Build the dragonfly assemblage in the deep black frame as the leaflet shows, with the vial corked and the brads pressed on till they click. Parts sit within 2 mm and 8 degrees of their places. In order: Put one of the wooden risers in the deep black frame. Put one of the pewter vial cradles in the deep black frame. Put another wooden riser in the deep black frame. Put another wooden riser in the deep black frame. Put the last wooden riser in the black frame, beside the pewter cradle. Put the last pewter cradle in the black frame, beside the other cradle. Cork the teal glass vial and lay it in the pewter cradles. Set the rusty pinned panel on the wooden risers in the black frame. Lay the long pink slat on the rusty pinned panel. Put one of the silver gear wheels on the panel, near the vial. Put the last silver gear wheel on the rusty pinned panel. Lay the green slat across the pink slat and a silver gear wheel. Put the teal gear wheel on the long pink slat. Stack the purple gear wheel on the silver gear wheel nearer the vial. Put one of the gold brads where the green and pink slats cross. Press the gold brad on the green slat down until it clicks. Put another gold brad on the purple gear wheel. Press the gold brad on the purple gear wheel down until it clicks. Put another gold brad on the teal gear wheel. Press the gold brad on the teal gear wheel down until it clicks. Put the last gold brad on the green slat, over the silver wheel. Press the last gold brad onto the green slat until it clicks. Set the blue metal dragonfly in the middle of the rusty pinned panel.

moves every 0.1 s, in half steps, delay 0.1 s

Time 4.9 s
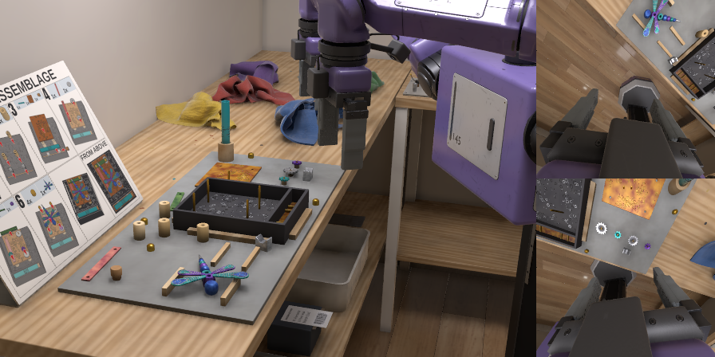C521 R525606627500600500474500597094e556558705 L528594513500600500475500597094e607550487

hold
R500496500 L500496500
R500484500e500484500 L500484500e500484500
R500468500e500468500 L500468500e500468500
R500450500e500452500 L500450500e500452500
R502436500e502442500 L502436500e501442504
R500434500e504440499 L500434500e501440504
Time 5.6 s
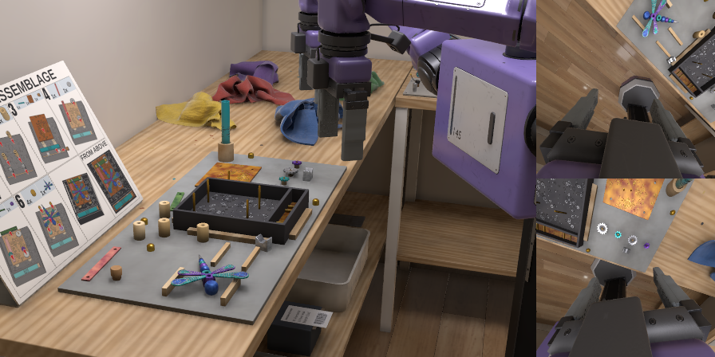C521 R525602627500600500474500597094e556554704 L528589513500600500475500597094e607546488

R500438500e502442500 L500438500e500442502
R500444500e500444500 L500444500e500444500
R500446500e500444500 L500446500e500444500
R500446500e500444500 L500446500e500444500
R500446500e500444500 L500444500e500444500
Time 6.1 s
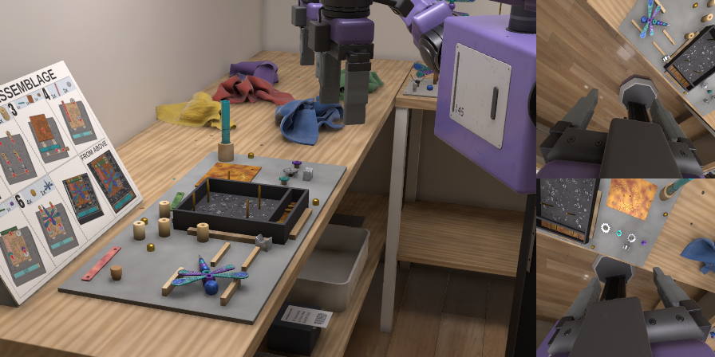C521 R525589627500600500474500597094e557542704 L528577513500600500475500597094e607534488

R500444500e500444500 L500444502e500444500
R500450500e498448500 L500450502e500448498
R500462500e497456503 L500464500e499456494
L500480500
hold
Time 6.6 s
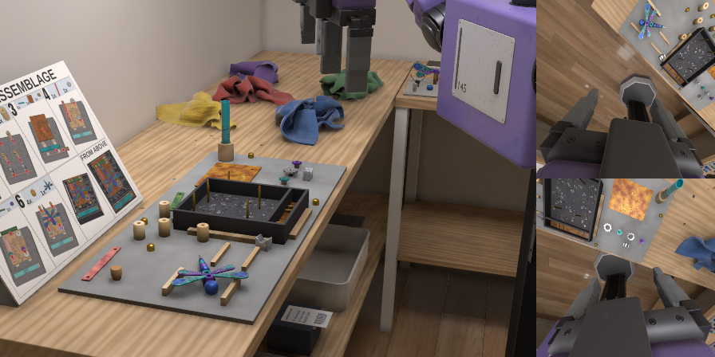C521 R525579627500600500474500597094e557531704 L528566513500600500475500597094e607523488

hold
hold
B500500501
B500500507
B500500518
B500500530
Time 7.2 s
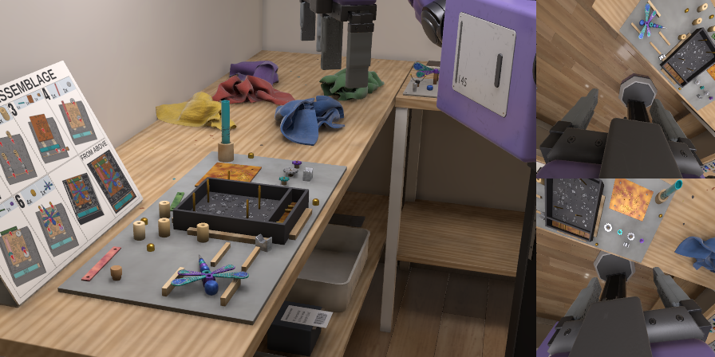C521 R524578626500600500474500596094e556529704 L529565513500600500474500597094e608522487

L503500495 B500500541
B500500551
R501500498 B500500559
R501500498 B500500566
B500500571
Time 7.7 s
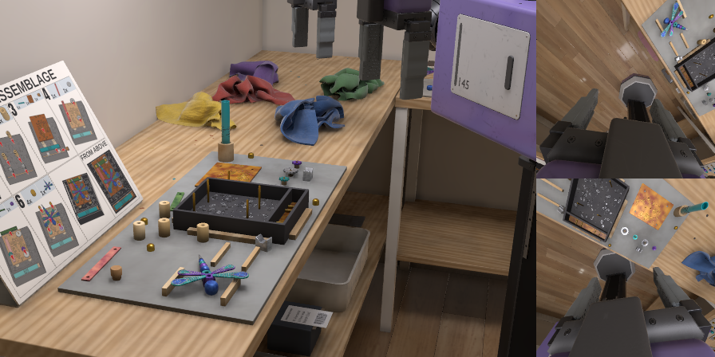C521 R522578609500600500458500591094e540529691 L545565497500600500459500591094e627522485

L502498500 B500500575
B500500578
B500500579
R502498500 L502500500 B500500578
B500500576
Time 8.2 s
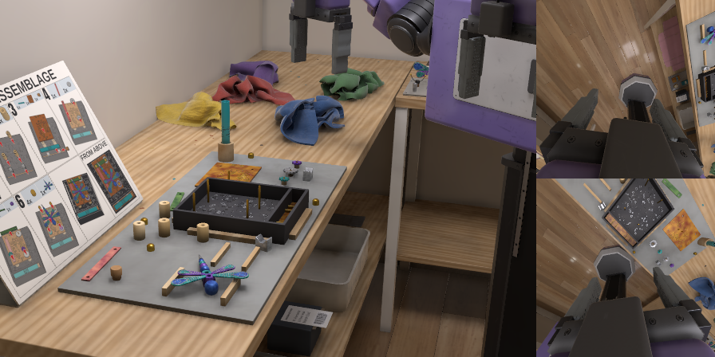C521 R525578579500600500435500576094e519529663 L578565478500600500435500576094e660522490

B500500572
B500500566
B500500558
R499500502 B500500549
B500500540
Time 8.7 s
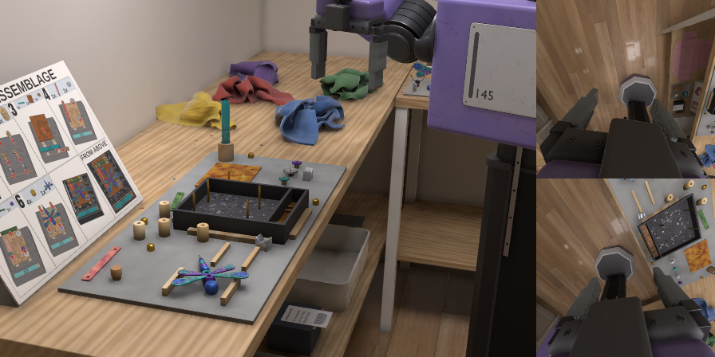C521 R534578553500600500417500556094e507529633 L612565469500600500418500557094e688522502

L496498501 B500500530
B500500519
R499500502 B501500507
R497500503 L496500501 B507500501
B519500499
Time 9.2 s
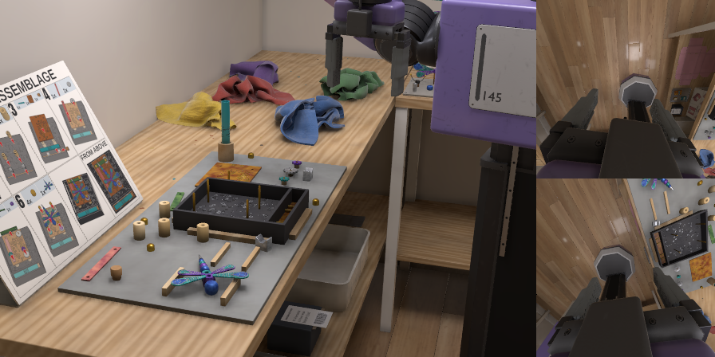C521 R540578544500600500412500548094e505529621 L625565469500600500412500548094e697522508

B533500500
B546500500
B555500500
B560500500
B562500501
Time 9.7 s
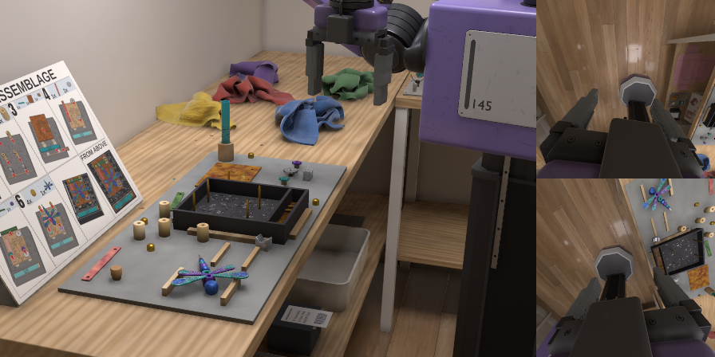C521 R530578528500600500412500548094e495529604 L615565452500600500412500548094e688522492

B560500501
B555500501
B547500500
B537500500
B524500500
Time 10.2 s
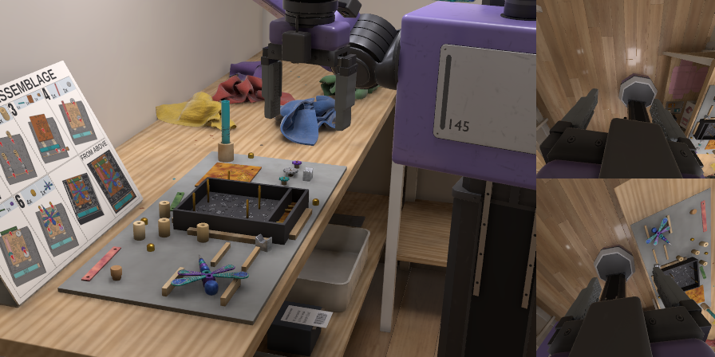C521 R515578500500600500412500548094e481529577 L600566424500600500412500548094e673522465

hold
B501500496
B499500489
B500500481
B500500473
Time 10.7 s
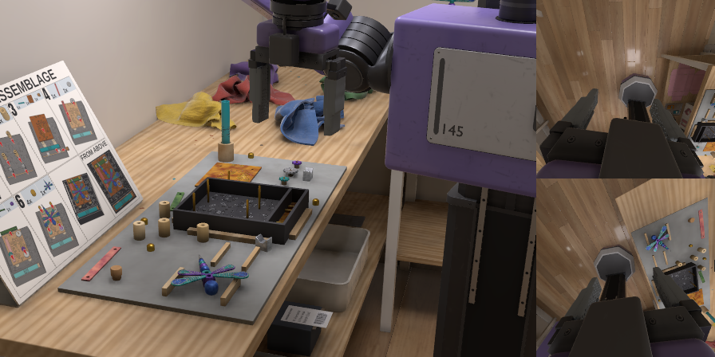C521 R512578497500600500413500549094e478529573 L596565420500600500413500549094e669522459

L495502497 B500500466
B500500459
L499498504 B500500452
R501498504 B500500446
R499500502 B500500440
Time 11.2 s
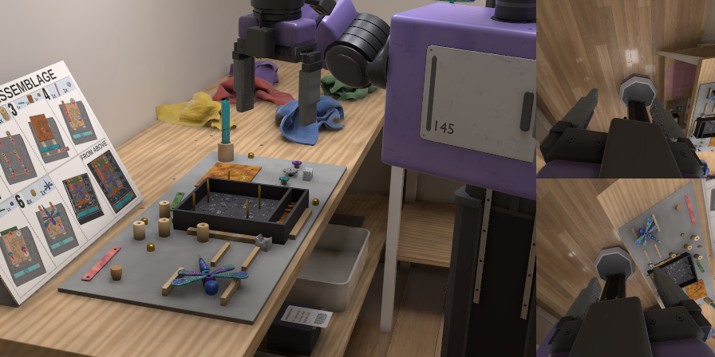C521 R505578509500600500420500560094e482529590 L578565422500600500420500561094e656522450

B500500435
B500500430
L499498502 B500500427
B500500423
B500500420
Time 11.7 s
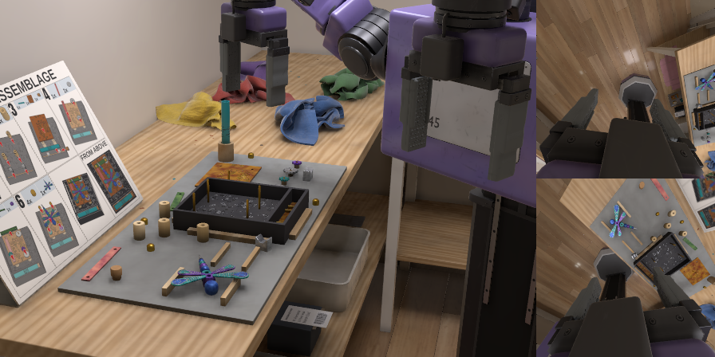C521 R497578535500600500437500578094e494529618 L545565431500600500438500578094e628521440

B500500418
B500500416
B500500415
B500500416
B500500417
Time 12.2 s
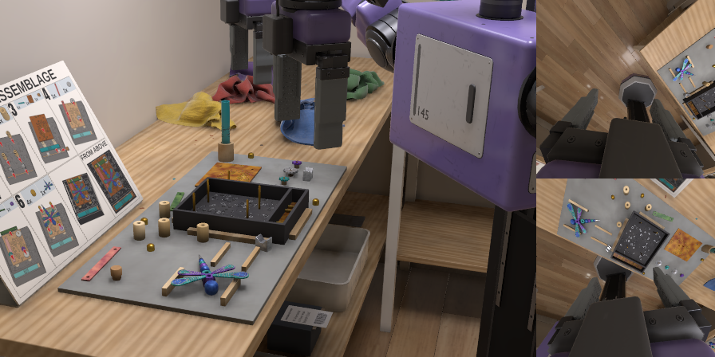C521 R496578567500600500464500593094e519529648 L510565454500600500465500594094e592521437

B500500418
B500500420
B500500423
B500500427
B500500431
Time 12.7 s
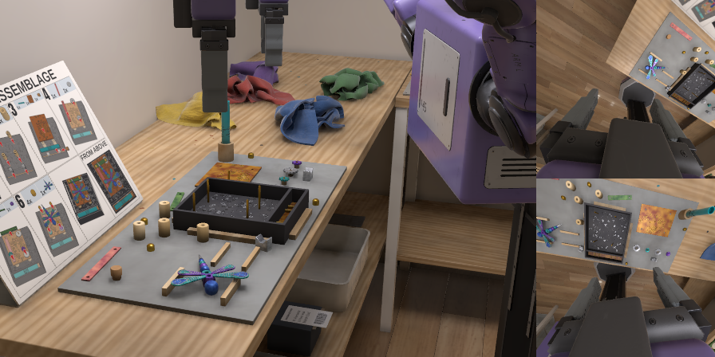C521 R505578598500600500494500600094e551529668 L485565486500600500494500600094e557521445

B500500436
L501500498 B500500441
B500500448
B500500454
B500500461
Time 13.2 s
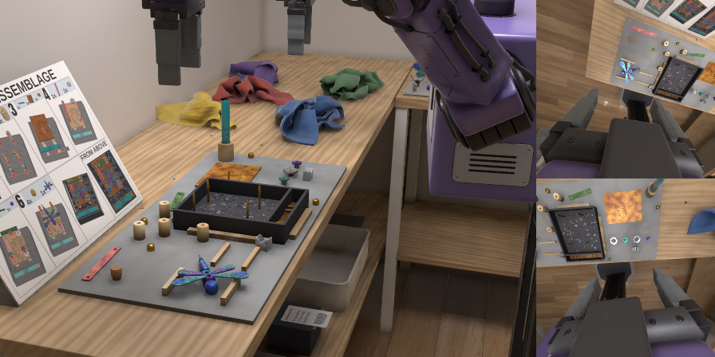C521 R518578619500600500517500598094e579529676 L472565515500600500518500598094e533521458

R500500498 B500500468
B500500475
L501500498 B500500483
R498500499 L501500496 B500500491
hold
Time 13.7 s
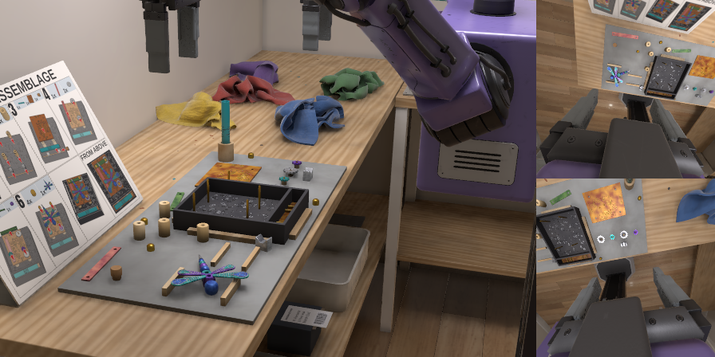C521 R526578628500600500528500596094e593529678 L469565530500600500529500596094e523521466

hold
hold
hold
hold
R500516498501486498460 L499514511500500500460
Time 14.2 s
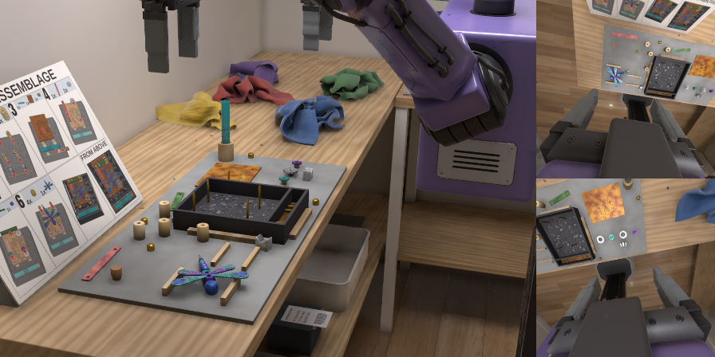C521 R526578628500600500529500596094e593529678 L469565530500600500529500596094e523522466

R497536497504470493460 L494532524500500500460
R495568495507444486460 L488560544500500500460
R492594494510422481466e436524501 L482582562500500500477
R492612492511408477500e419534499 L481600573
R491620490512400474500e413540497 L480606579
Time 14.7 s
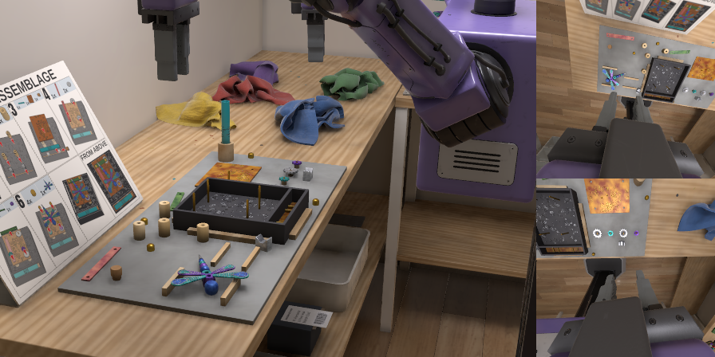C521 R525587628506600504503495600027e587531678 L467573535500600500529500596031e519522470

R491622490512398474500e409546491 L480608579
R491622490513396476500e410552487 L479610581
R493622489513396476500e414558484 L479610581500498502500
R493618489513398476500e420560483 L479610583
R493606489511410479500e430562482 L481610583
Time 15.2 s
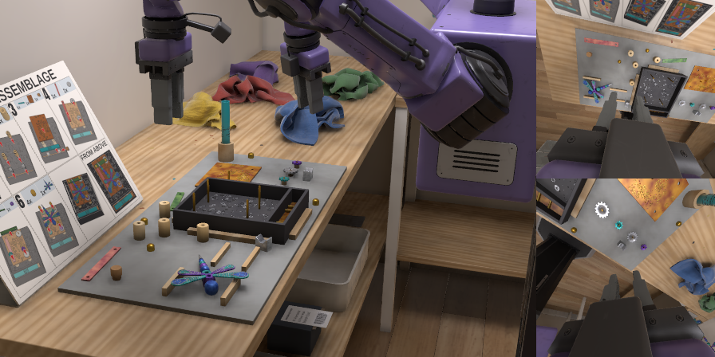C521 R523612626515597522436493576027e569540676 L463595551500600499529501596031e509528483

R494590491510424481500 L479610581
R494566493507442486500 L481608581e462558579
R497546495504460491500 L480604579e466564578
R500526498501478496500 L482594570
L484582562502498501500
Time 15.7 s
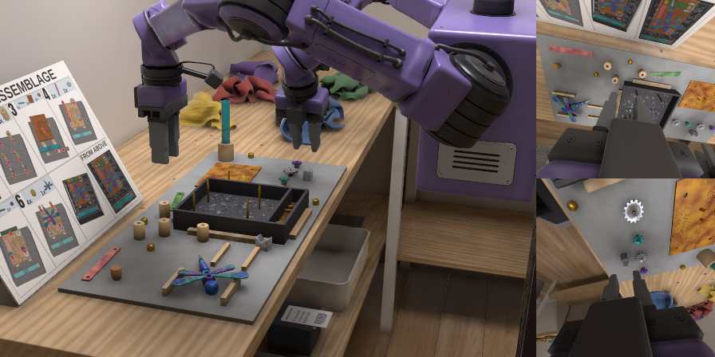C521 R522629624512593535406500534027e557551672 L459617568500600499528501596031e500538500

R502504500500496500500 L488560544
L493542531
L496522517
hold
hold
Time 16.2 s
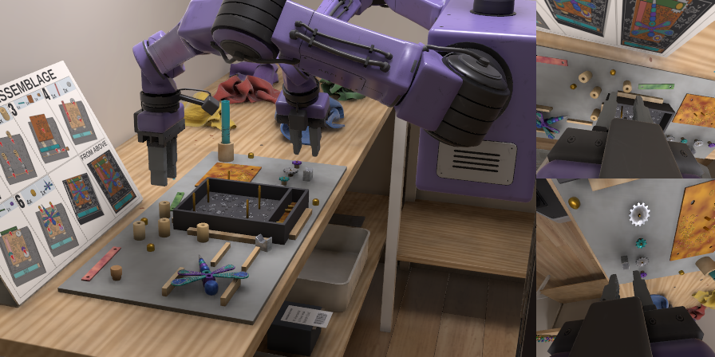C521 R522631624511593536404500529027e557552672 L456630577500600500527500596031e498546510

hold
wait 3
L500522500
L500544502
L500562502
L499564502500502500500
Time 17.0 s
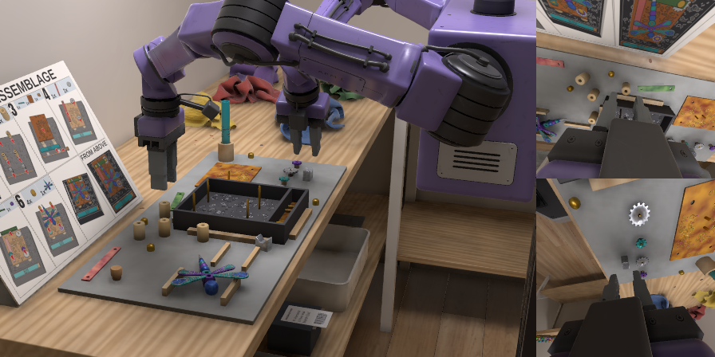C521 R522631624511593536404500529027e557552672 L456633577500600500527500596031e497548510

L500556500e492534508
L500544500
L500526500
hold
hold
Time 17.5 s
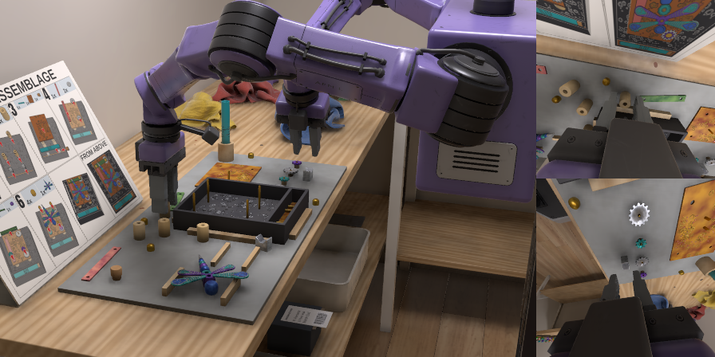C521 R522631624511593536404500529027e557552672 L456643578500600500528500596031e496554512

hold
L502500500500500500483
hold
L500500500
hold
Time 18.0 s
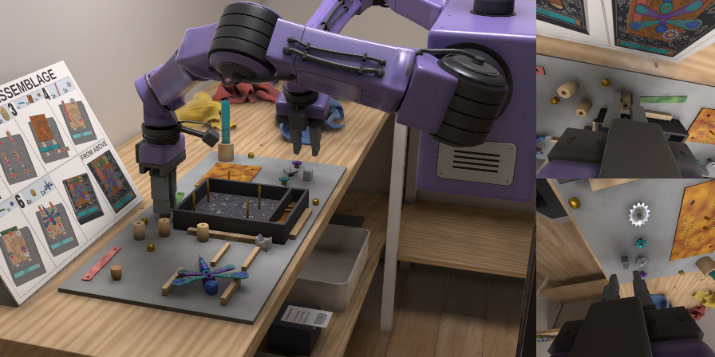C521 R522631624511593536404500529027e557552672 L456644578500600500528500596019e496554512

L500496500500500500495
L500482500
L500462500
L500432500
L504412499e510456483
R500498500 L521418493
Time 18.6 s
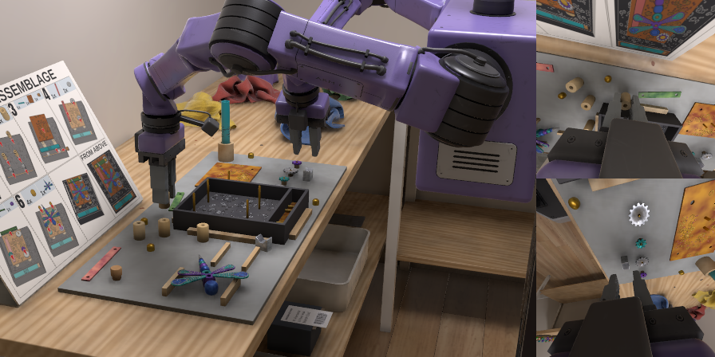C521 R522631624511593536404500529027e557552672 L456637578499600500528500596019e497551512

L540438486
L559468479
L567490477
L561502479500500498500e506476468
L548504484
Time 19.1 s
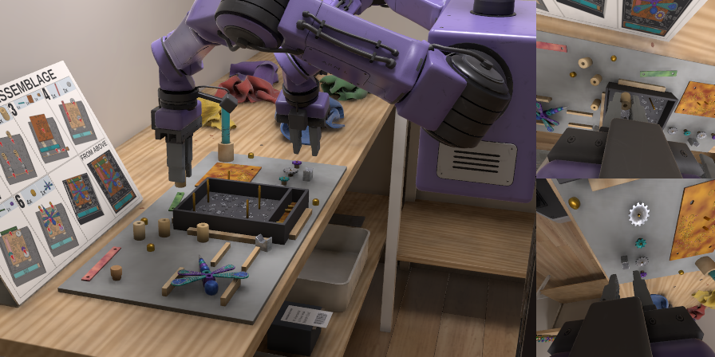C521 R522631624511593536404500529027e557552672 L465627575499600500528500596019e499541505

hold
L513502495
hold
hold
hold
hold
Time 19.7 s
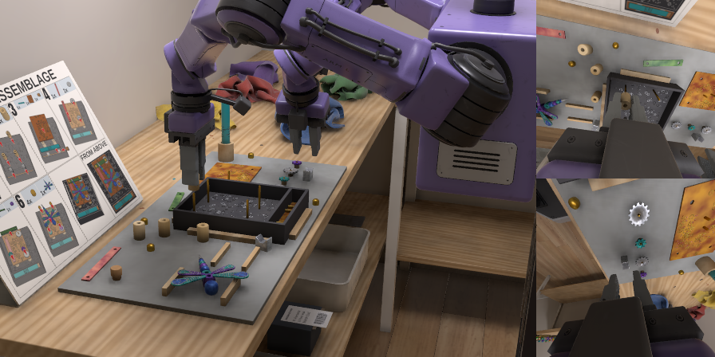C521 R522631624511593536404500529027e557552672 L470628573500600500528500596019e500539502

hold
L500504500
L500510500
L500516500
L500522500
L500534500
L500546500
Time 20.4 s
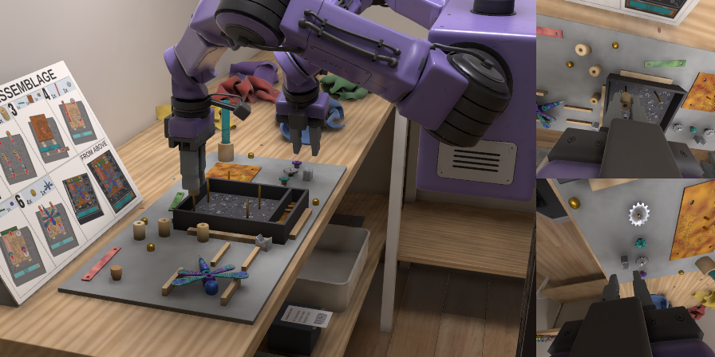C521 R522631624511593536404500529027e557552672 L470631573500600500528500596019e499540503

L500552500
L500550500e489530507
L500538500e493522504
L500526500
L500514500
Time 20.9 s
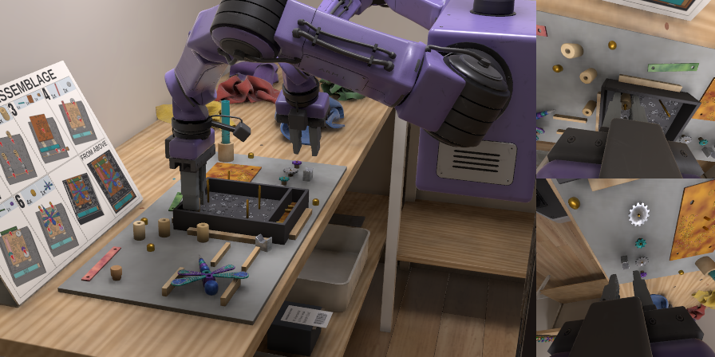C521 R522631624511593536404500529027e557552672 L470640573500600500528500596019e498545505

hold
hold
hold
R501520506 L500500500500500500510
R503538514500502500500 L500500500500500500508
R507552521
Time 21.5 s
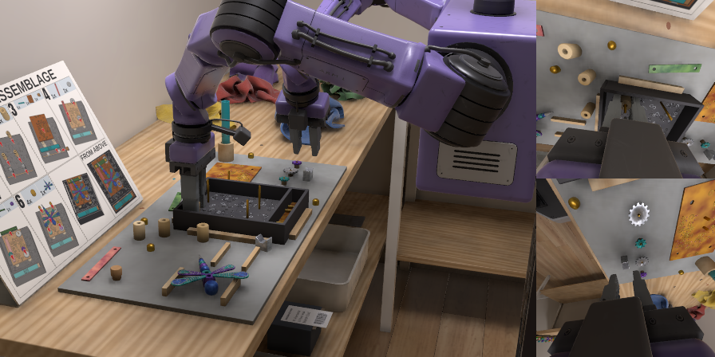C521 R522631624511593536404500529027e557552672 L470641573500600500528500596029e497545505

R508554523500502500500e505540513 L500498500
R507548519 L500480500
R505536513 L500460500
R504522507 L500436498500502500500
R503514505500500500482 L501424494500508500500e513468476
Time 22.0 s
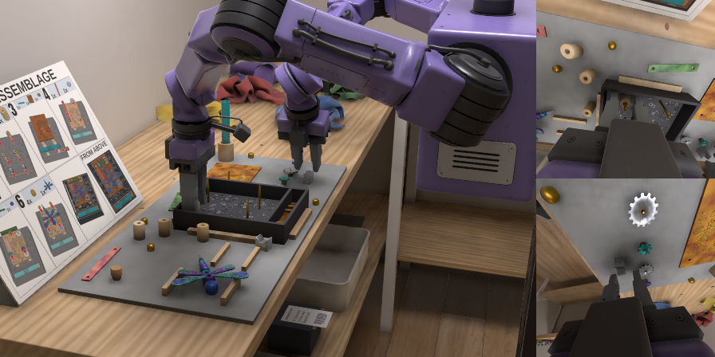C521 R523641628512593535405500530028e558558675 L470639573500600500528500596027e498544505

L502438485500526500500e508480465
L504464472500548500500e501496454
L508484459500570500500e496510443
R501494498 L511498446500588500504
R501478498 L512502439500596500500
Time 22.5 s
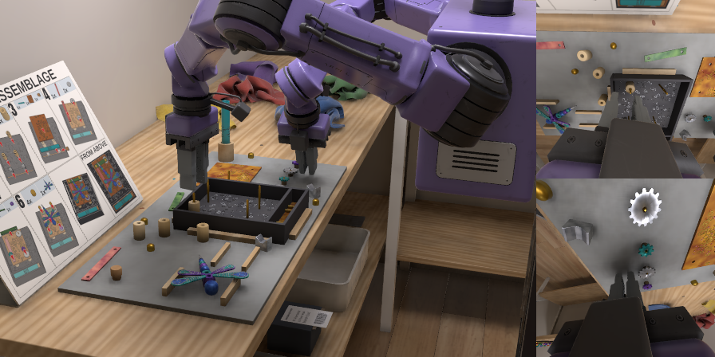C521 R523643629512593535405501530009e558560675 L471628569500600500549500587027e499540497

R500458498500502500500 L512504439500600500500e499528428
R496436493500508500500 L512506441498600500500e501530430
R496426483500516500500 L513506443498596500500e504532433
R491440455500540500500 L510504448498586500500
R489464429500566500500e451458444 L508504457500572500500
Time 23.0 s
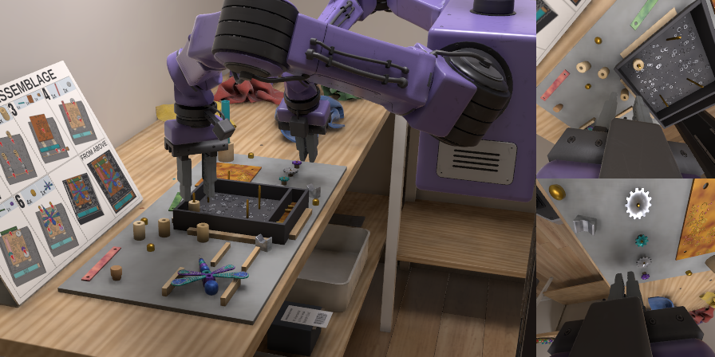C521 R523634628513593535406500534009e559554674 L473629557500600500593500536031e499546482

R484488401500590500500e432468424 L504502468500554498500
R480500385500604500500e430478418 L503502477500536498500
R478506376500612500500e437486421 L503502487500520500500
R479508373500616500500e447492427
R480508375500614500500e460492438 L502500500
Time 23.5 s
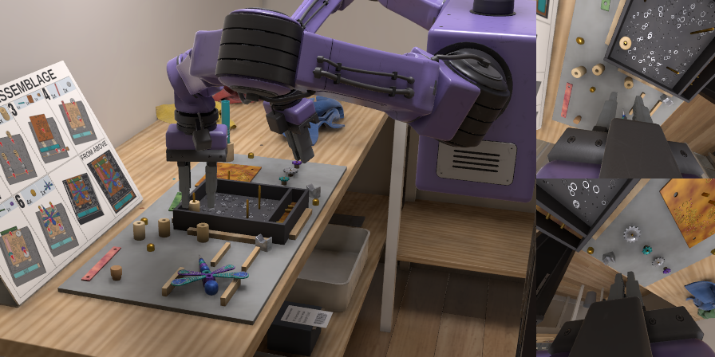C521 R520630609530593522441500581009e548547661 L474630551500600500600500499031e501549475

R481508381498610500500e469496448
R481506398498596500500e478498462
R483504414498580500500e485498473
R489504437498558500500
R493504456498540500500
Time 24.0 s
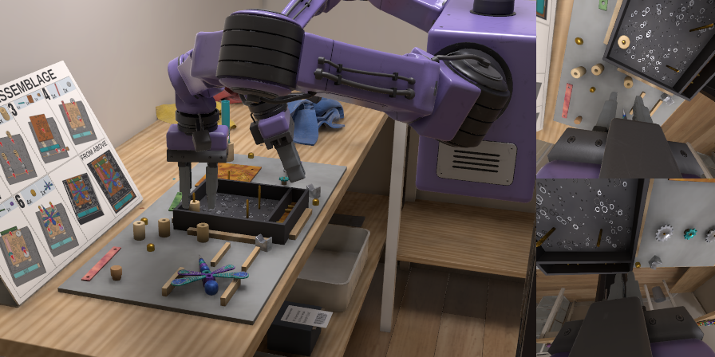C521 R516631586538593497510499600009e541546649 L474630550500600500600500498031e501549475

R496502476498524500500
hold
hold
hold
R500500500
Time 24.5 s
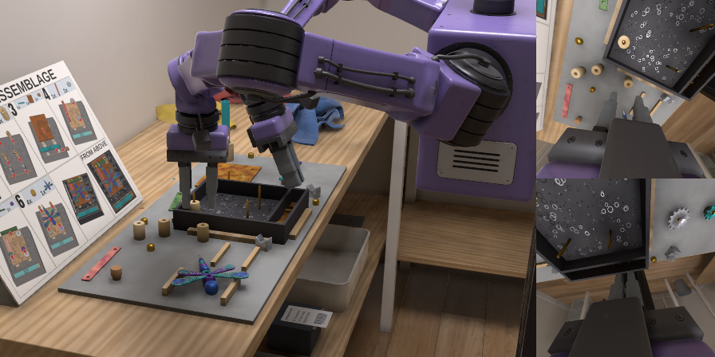C521 R515632580536593489528500596009e540545648 L474630550500600500600500498031e501549475

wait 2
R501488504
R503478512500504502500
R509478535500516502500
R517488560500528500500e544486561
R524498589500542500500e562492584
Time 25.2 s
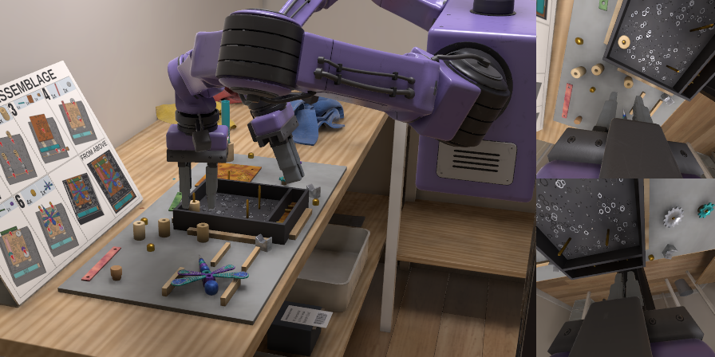C521 R516629582535593489530500595009e542543650 L474630550500600501600500498031e501549475

R528506604500548500518e577494594
R527508602500548500500e581496587
R526508588500542500500e575498572
R520506565500532498500e558500552
R513504546501522498500e542500535
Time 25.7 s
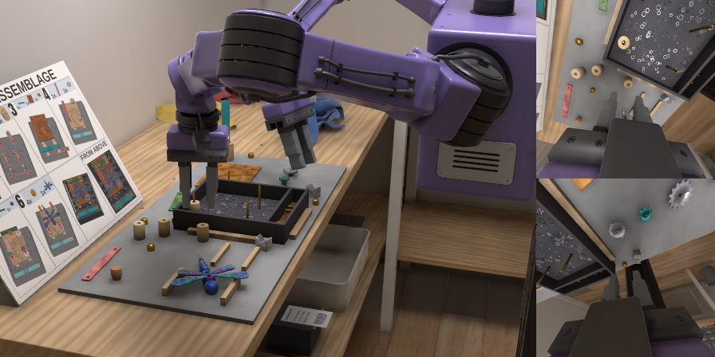C521 R520630601530593478558501581027e556542667 L475630551500600500600500498031e501549475

hold
R503502512
hold
hold
hold
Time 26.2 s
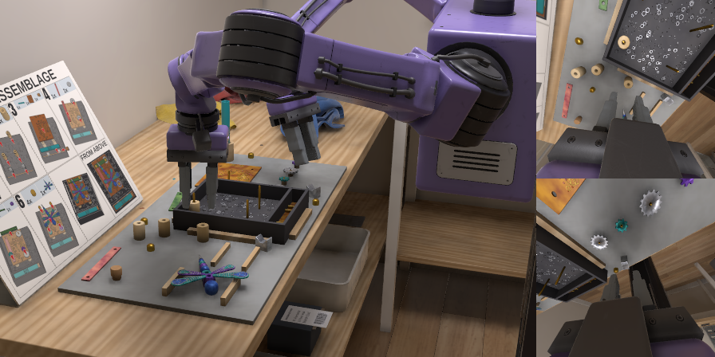C521 R522631607528593476566500575027e562542672 L474630550500600500600500498031e501549475

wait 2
R505518497
R512536491500502502500
R517550486
R517554486
R514546488498502500500
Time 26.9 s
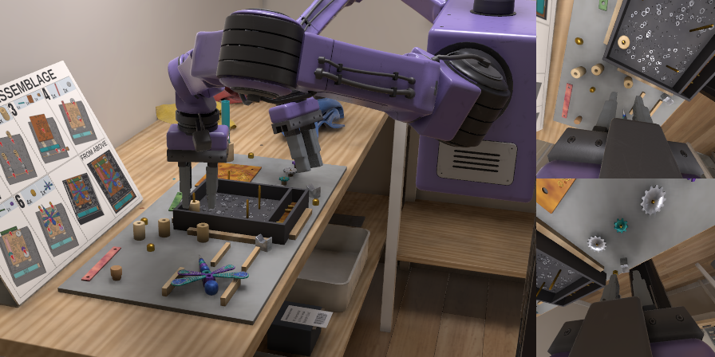C521 R523635606528593476566500575027e560543671 L475630551500600500600500498031e501549475

R512536491e490520500
R507522494e494516501
R503512497500500500482e496510501
hold
hold
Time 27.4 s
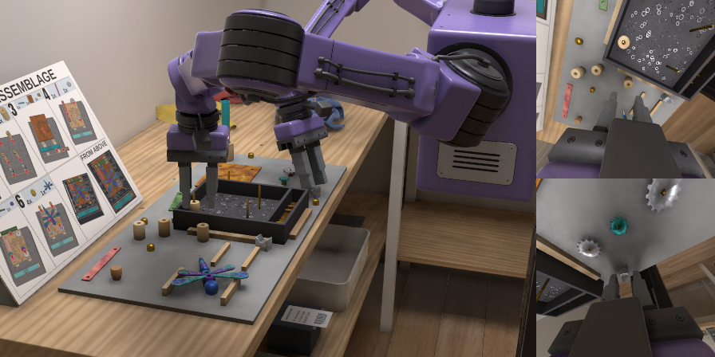C521 R526642604528593475567500575015e558547671 L475630551500600500600500498031e501549475

hold
R500498500
R500484500500500500495
R500466498
R499442496500498500500
R497430488500496500500e514472497
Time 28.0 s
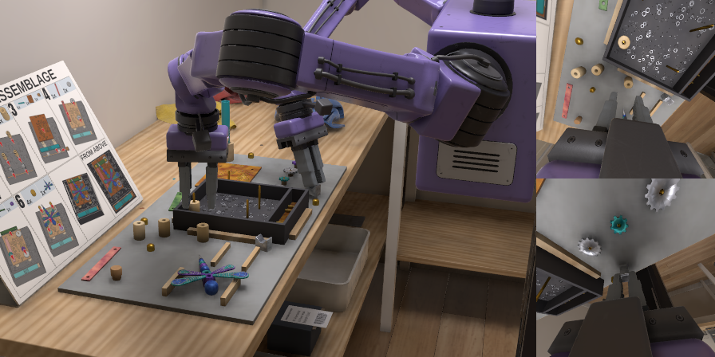C521 R525640604528593475566500575014e559545671 L474630551500600500600500498031e501549475

R487440470500484500500
R477460448500472500500
R467484424500458500500
R459500409500450500500e413512414
R461508407500450500500e416522411
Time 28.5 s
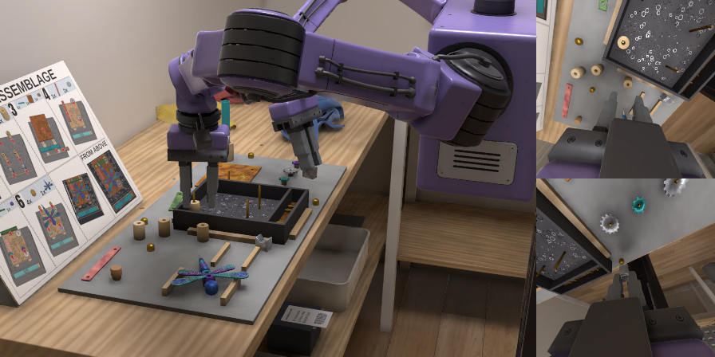C521 R523630597531593479556500583014e555541665 L475630551500600500600500498031e501549475

R465510418498456500500
R475508438498468500500
R483504457498478500500
R490502476
hold
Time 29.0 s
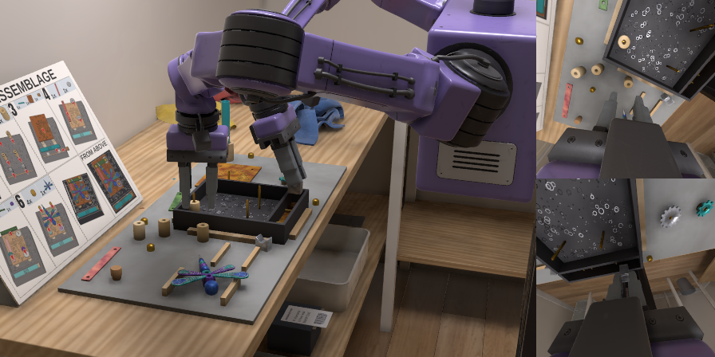C521 R516631582536593489530500595014e541545650 L474630550500600500600500498031e501549475

hold
hold
hold
R500500500500498500500
hold
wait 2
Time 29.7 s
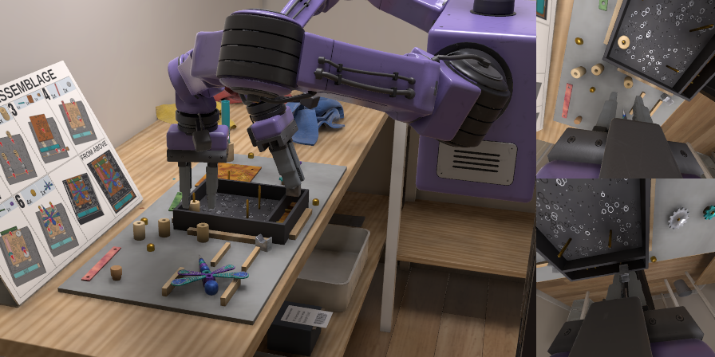C521 R515631580536593489528500596014e540545648 L475630551500600500600500498031e501549475

R500502502
R500506502500498500500
R500510502500496500500
R500514500
R500514500
R500516500
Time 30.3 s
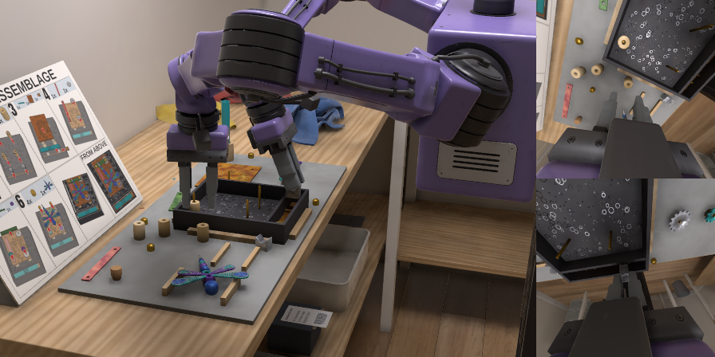C521 R515633580536593490526500597014e540546648 L475630550500600500600500498031e501549475

R500516500
R500516500
R500514500
R500514500
R500514500e497514503
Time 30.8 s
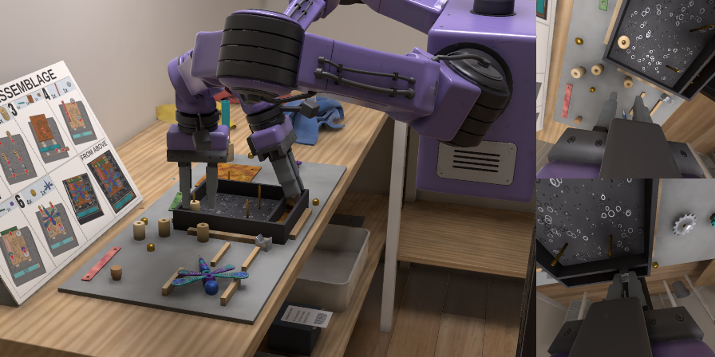C521 R515636580536593490526500597014e539547647 L474630551500600500600500498031e501549475

R500514500
R500512500
hold
hold
R500502500500500502500
